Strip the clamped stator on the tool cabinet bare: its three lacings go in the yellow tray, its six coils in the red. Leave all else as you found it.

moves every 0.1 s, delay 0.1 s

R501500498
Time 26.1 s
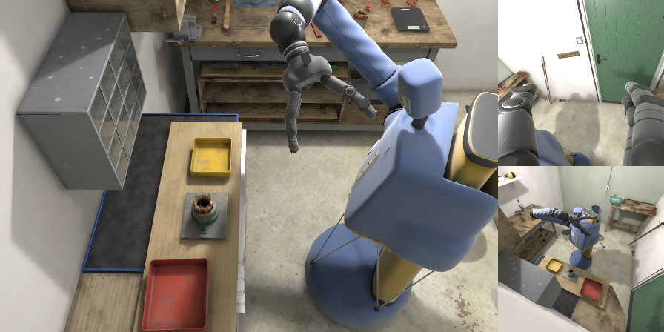C552 R544657401535536414408531475152t500408677i515590678m485590678e553677575

hold
R500499499 B500500501
R499499500500501500500 B500500503
R499500502 B500500505
R498500502500501500500 B500500506
R497500503500501500500 B500500507
R497499504501502500500 B500500509
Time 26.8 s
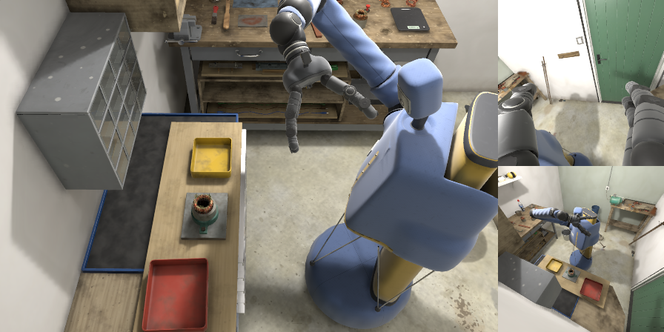C552 R544657402535535413408531475152t500408677i515590678m485590678e552677576

R497499505501502500500 B500500510
R496499506500502500500 B500500511
R495500507500503500500 B500500513
R495500508500503500500 B500500514
R495500509500503500500 B500500515
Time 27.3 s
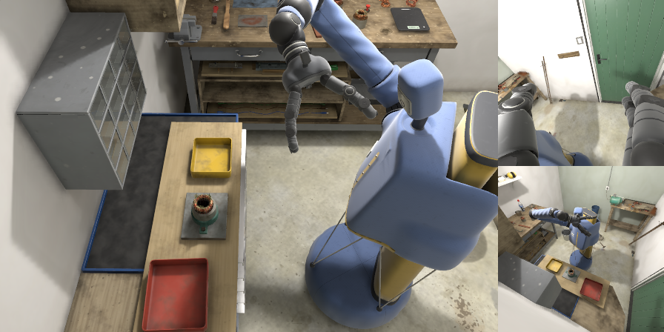C552 R544657402535536413408532476152t500408677i515590678m485590678e550677576

R494500510500503500500 B500500516
R494499510500503501500 B500500518
R493499510501504501500 B500500519
R493499511501504500500 B500500519
R493500512500504500500 B500500520
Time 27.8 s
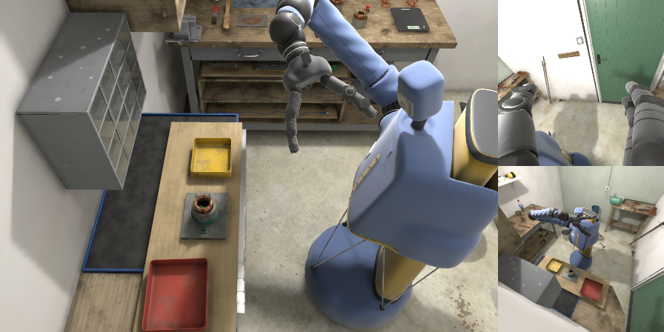C552 R544657401535536414408531475152t500408677i515590678m485590678e545677577

R492500513500504500500 B500500521
R492500514500504500500 B500500522
R492500514501505500500 B500500523
R491499514501505500500 B500500523
R492499514500504500500 B500500523
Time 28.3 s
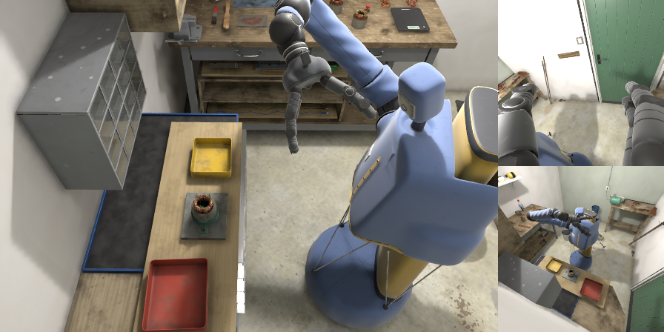C552 R544657401535536414408531475152t500408677i515590678m485590678e541678577

R491500515500505500500 B500500524
R491500515500505500500 B500500525
R492499516500505501500 B500500525
R491499515501505501500 B500500525
R492499516501505500500 B500500525
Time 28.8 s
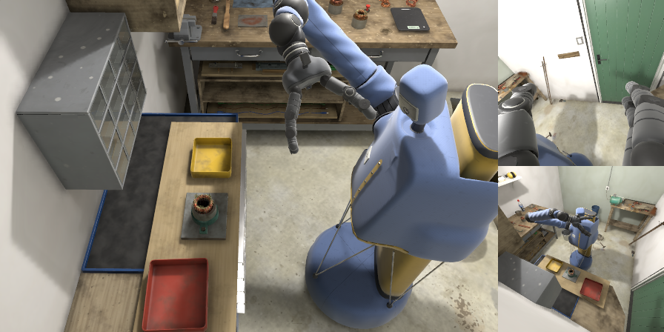C552 R544657401535535413408531475152t500408677i515590678m485590678e535679577

R491500515500505500500 B500500525
R490499516500505500500 B500500525
R491499516501504500500 B500500525
R492499515501504500500 B500500525
R492500514500505500500 B500500524
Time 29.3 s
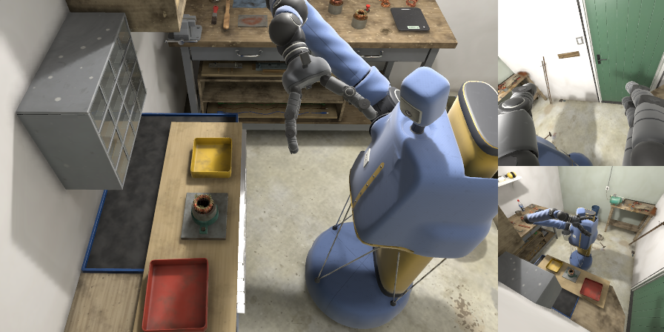C552 R544657401536536414409532475152t500408677i515590678m485590678e529680577

R492500515500505501500 B500500524
R492499515500505501500 B500500524
R492499514500505500500 B500500523
R492500513501504500500 B500500522
R492500513501504500500 B500500521
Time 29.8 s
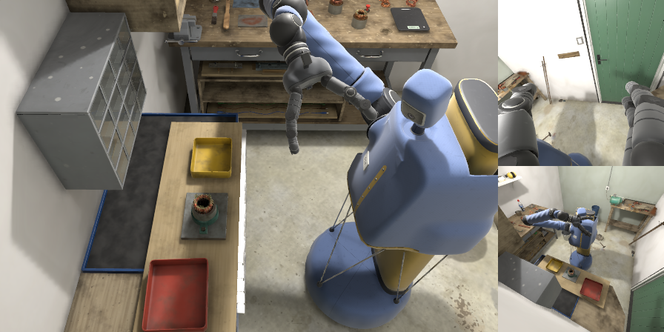C552 R545657401536535413408531475152t500408677i515590678m485590678e523682576

R493499513500504500500 B500500520
R494499512500504500500 B500500520
R494499512500504500500 B500500519
R495499510501503500500 B500500518
R495499510501503501500 B500500517
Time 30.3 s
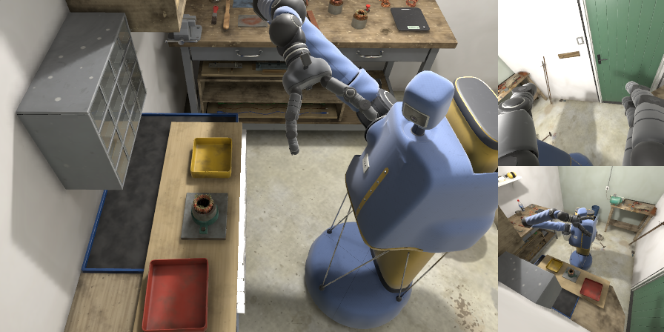C552 R545657401536535414409532475152t500408677i515590678m485590678e518683575

R495499509500503501500 B500500515
R496499509500503500500 B500500514
R496499508500503500500 B500500513
R497499506 B500500512
R498499505500502500500 B500500511
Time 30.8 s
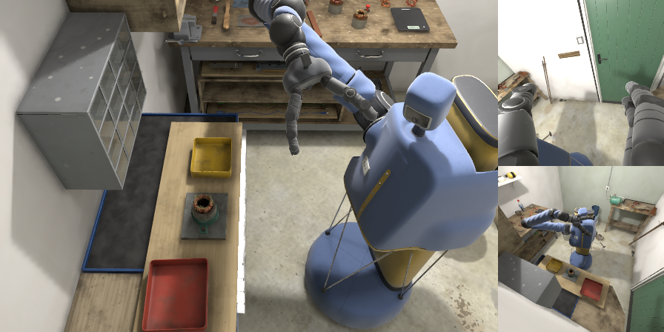C552 R545657400536535414408531475152t500408677i515590678m485590678e514684573

R498499504 B500500509
R499499505501501500500 B500500508
R499500504501501501500 B500500507
R499499502500501501500 B500500505
R500499500500501500500 B500500503
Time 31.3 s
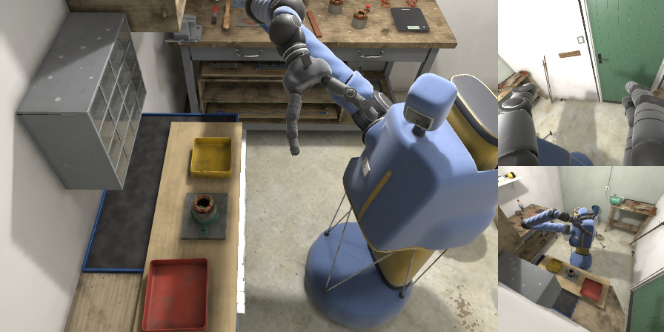C552 R545657400537536414409531474152t500408677i515590678m485590678e512685572

R501499500
hold
hold
hold
R491505501505502499500t500506500i500494500m500494500
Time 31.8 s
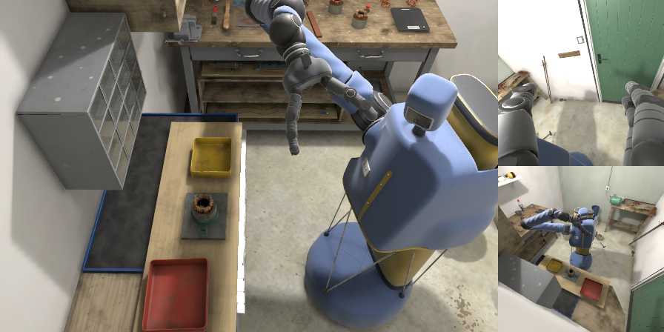C552 R545657400536536414409532474152t500408677i515590678m485590678e512685572

R478511504510504498500t500512500i500488500m500488500
R468515506513505497500t500511500i500489500m500489500
R463518507515507497500t500509499i500490499m500490499
R461519507517508497500t500507499i500490499m500490499
R462519507517509497500t500506500i500489500m500489500
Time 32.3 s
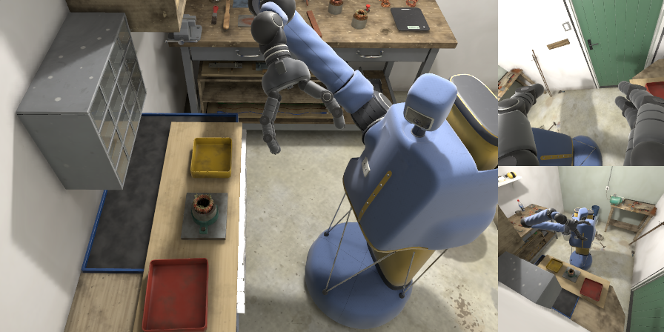C552 R530665404532551420409540489129t500423677i515575678m485575678e514681572

R462520507517510498500t500506500i500488500m500488500
R460520507517510498500t500507500i500488500m500488500
R460520507517511499500t500508500i500488500m500488500
R460520507517512500500t500508500i500488500m500488500
R462520507516512500500t500509500i500488500m500488500
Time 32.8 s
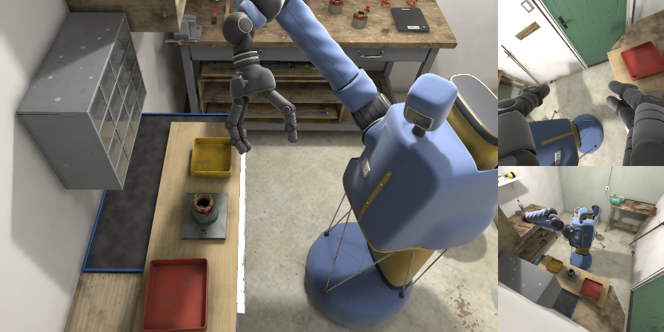C552 R507677409523571433412545518100t500434677i515556678m485556678e522669567

R461520507516512500500t500509500i500488500m500488500
R460521507516513501500t500509500i500488500m500488500
R461520507515513502500t500509500i500488500m500488500
R462522507515514502500t500510500i500488500m500488500
R463525506515514503500t500512500i500488500m500488500
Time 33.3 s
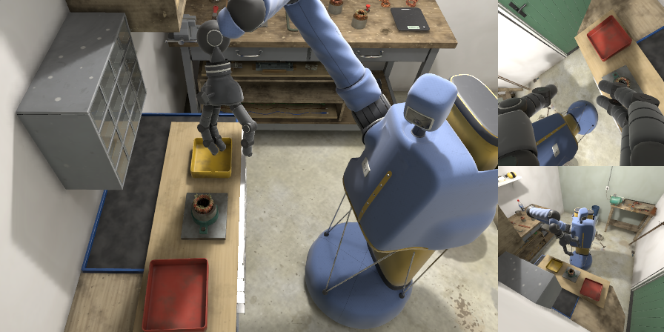C552 R485689414511586450420538547068t500447677i515538678m485538678e531654553

R467530505514514504500t500512500i500488500m500488500
R472534504514514504500t500512500i500488500m500488500e508488468
R477539504513515504500t500512500i500489500m500489500e504492471
R482542502513515505500t500512500i500495500m500495500e499496473
R487545501513515506500t500512500i500496500m500496500
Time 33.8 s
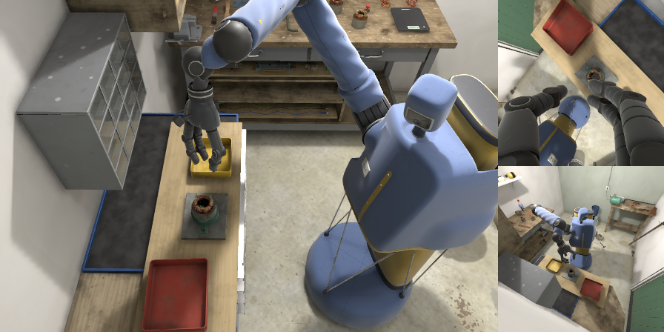C552 R468710418496596473437519575030t500468677i515520678m485520678e535647534

R491546500512515506500t500512500
R495546499511515506500t500506498i500493498m500493498
R497543499510513506500t500503500i500499500m500499500
R500535498508511506500t500502500i500501500m500501500
R502526498506508505500
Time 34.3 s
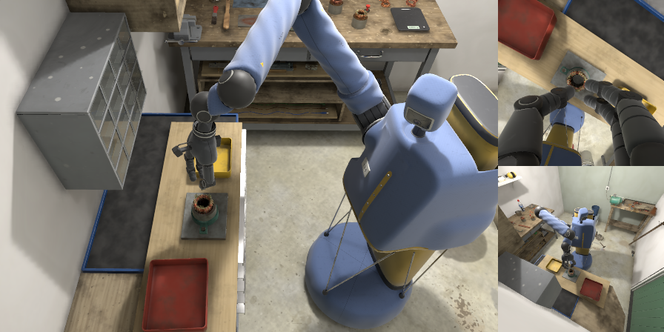C552 R464732418484598492456500590016t500478676i515516678m485516678e532648525

R502513499503504503500
hold
hold
hold
hold
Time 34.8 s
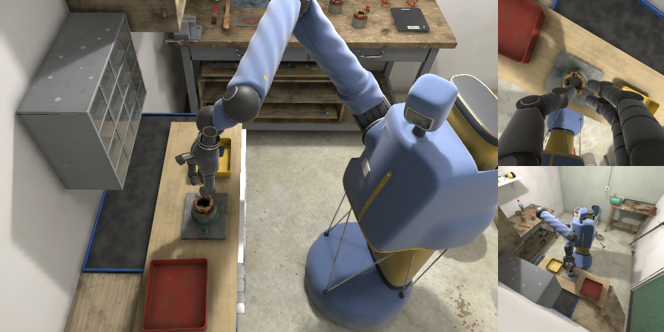C552 R464737418481598497461495592016t500480676i515518678m485518678e530649521

hold
R502499498
R503498498
hold
hold
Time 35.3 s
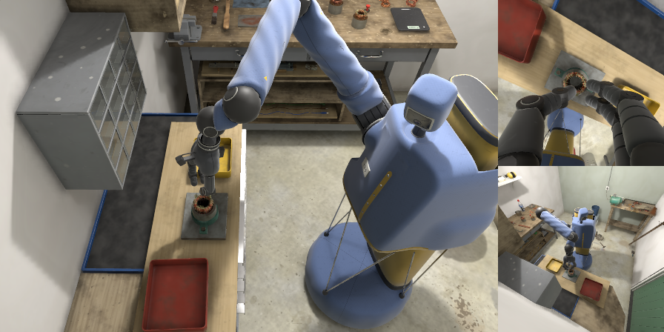C552 R464737418481598497461495592016t500480676i515518678m485518678e531649521

hold
R498506499
R494513500
R492520501500501500500
R493522501t500504500i500496500m500496500
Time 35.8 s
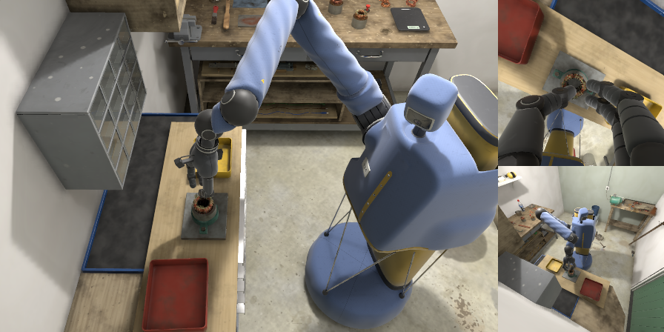C552 R463741418481598497461495592016t500480676i515518678m485518678e529650521

R497520500i500495500m500495500
R501515500t500504500e494506499
R502510499t500504500i500495500m500495500e496503499
R502505499t500504500i500495500m500495500e496503499
R502503499t500504500i500495500m500495500e496503499
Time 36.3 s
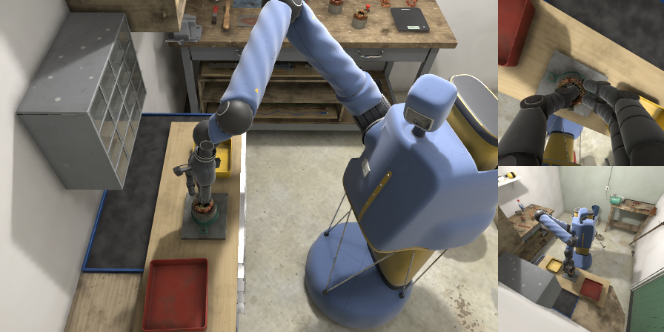C552 R461750419481598497462495592003t500486676i515511678m485512678e525654521

Rt500504500i500495500m500499500e497503499
Rt500504500m500500499
R501501498t500501499i500499499m500497499
Rt500502498i500497498m500495498
hold
R502499498
R502498498m500495499
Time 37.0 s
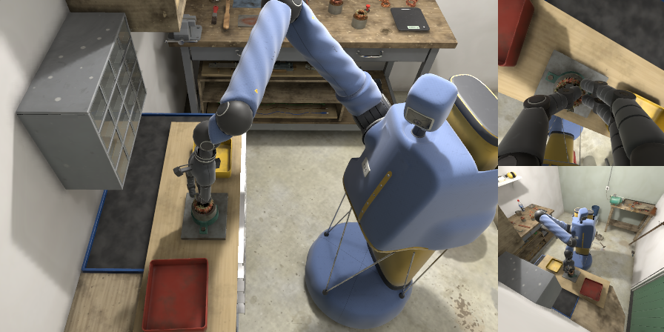C552 R461750419481598497461495592000t500490675i515508678m485512678e524654522

R502497498
R502495498
R502494498
R502493498t500503499i500497498m500495498
R502488499i500496498
R501481501500501500500t500504499m500496499
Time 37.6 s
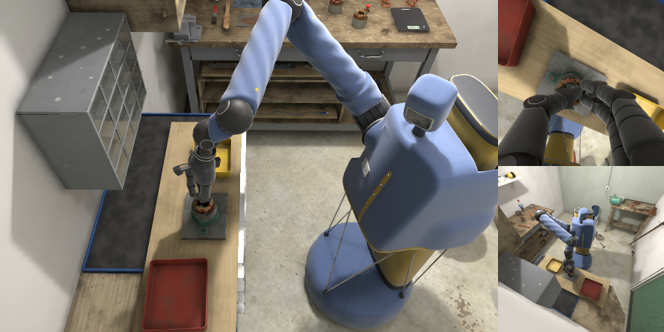C552 R461748419481598497461495592000t500491675i515508677m485507677e526653521

R502474508499505501500
R502471517498509501500i500495498
R503477530497513501500t500504498m500498499e519487526
R504488540496516502500e518490537
R505494545495517502500e510499546
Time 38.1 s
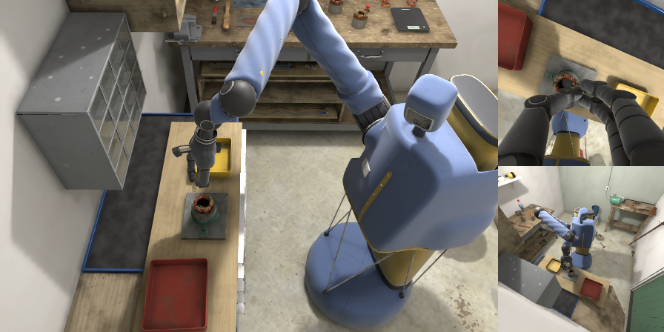C552 R461736428479598497476498597000t500492675i515508677m485506676e534647532

R504498546495517501500e504506549
R503500545495517501500e503508548
R504500544495517501500e505510547
R505501544495517501500e506512547
R505506544495517501500e505514547
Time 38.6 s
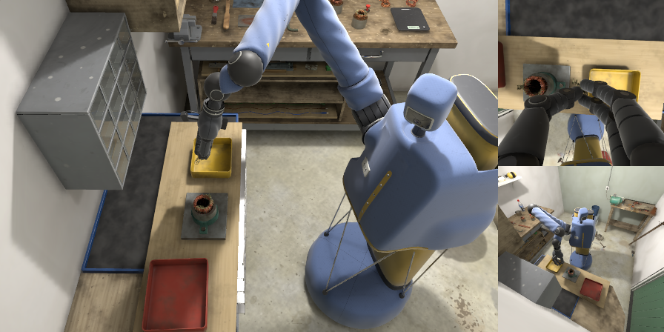C552 R463736451475597494504507600000t500492675i515508677m485506676e537650554

R504514542495517501500
R504522537495516501500
R504530529495516501500
R503534520495515501500
R503532510495513500500e491519519
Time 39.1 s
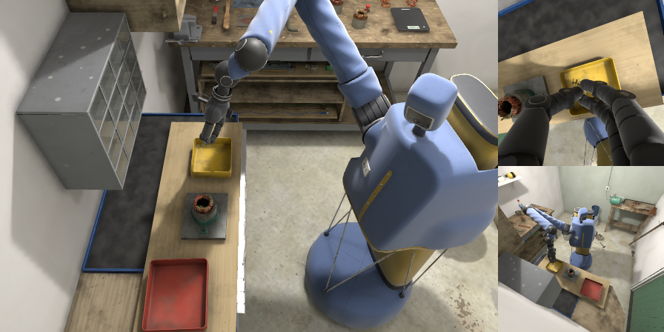C552 R465748473470595492537519591000t500492675i515508677m485506676e537662580

R503526504496510500500e493514511
R502514501498506500500
hold
hold
Ri500495499
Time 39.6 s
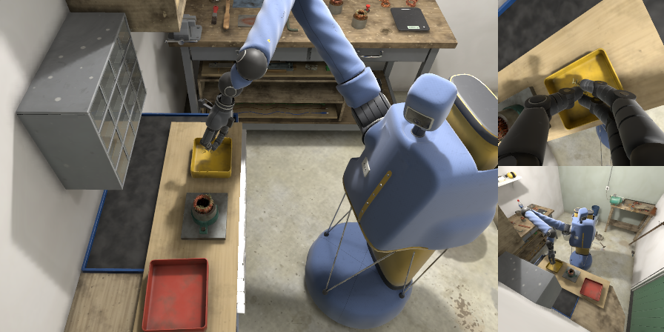C552 R465757475469595491548524585000t500492675i515507677m485506676e536666583

hold
hold
hold
hold
hold
R500512500500500501500
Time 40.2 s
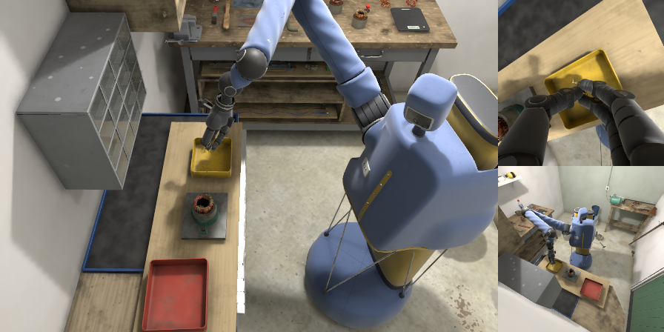C552 R465757475469595491548524585000t500492675i515507678m485506676e536666583

R500525500
R500527500
R500521499t500503499i500497499
R501511499t500501500i500499500m500499500
R502504499t500499500i500501500m500501500
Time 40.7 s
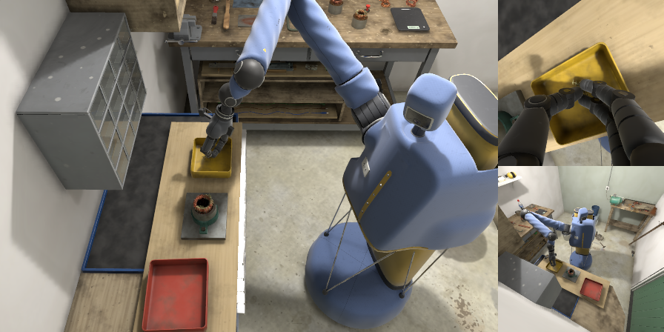C552 R464768476468594491548524585000t500492675i515507678m485506676e531670583

Rt500498500i500502500m500503500
R501498499t500497500i500504500m500504500
R501490499t500496500i500504500m500506501e504496501
R501479499500501500500t500491501i500510500m500510502e508492500
R502468497498506500500t500493501i500508500m500509501e510490499
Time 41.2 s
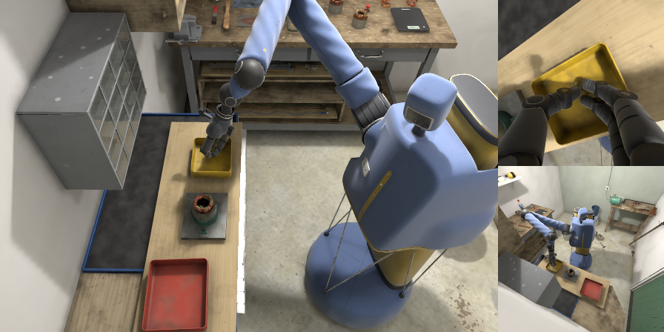C552 R464767476468594491548524584001t500487675i515512678m485510677e531670583

R502461494496513499500t500495501m500506501e510489497
R502459489495516498500e507488492
R502461483494517497500t500498500e505488487
R503466477494517497500m500501500e502487481
R504471472494517497500t500499500
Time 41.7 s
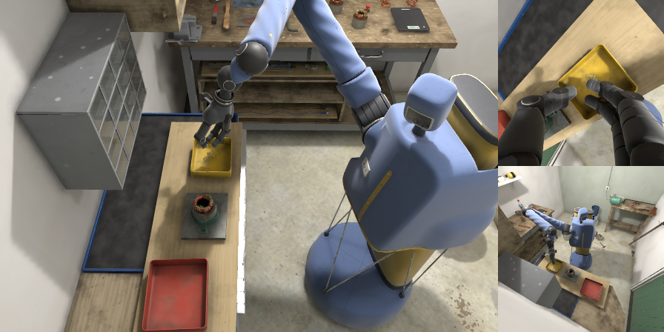C552 R465747470469595490568529567015t500480676i515519678m485517678e536663579

R504476465494517497500
R504482462495517497500
R505488460495516497500e494489468
R506493459494516497500e502485467
R506495460494517497500e499488468
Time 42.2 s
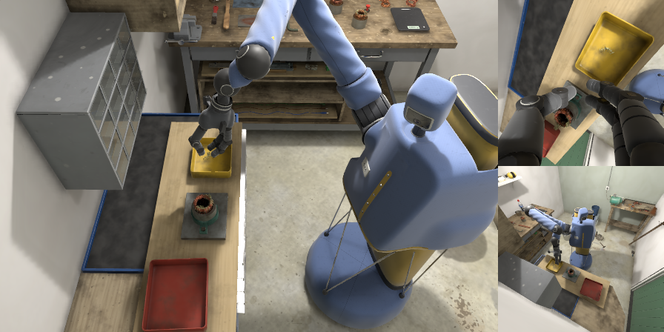C552 R466738451472595490587530540016t500480676i515519678m485518678e534656563

R506498460494517496500e491497470
R504499459494516496500e485502471
R504500459494516496500e485504471
R505500459494516496500e485505471
R505502460494516496500e485507472
